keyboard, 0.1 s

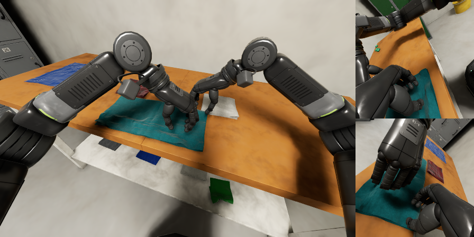R 95 277 347, 0 100 -1, -92 0 39, 32, tips 15 23 125, 21 70 125, 4 71 125, -13 71 122, -27 73 110. L 15 273 253, 0 100 -1, -100 0 5, 32, tips 15 -23 125, 21 -70 125, 4 -70 125, -13 -71 122, -27 -73 109. Head -10 30. Camera 1213, 3 69 73, 100 -4 0

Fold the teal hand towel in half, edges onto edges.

R> f5 w6 q1 L> d14 f6 s4 e1
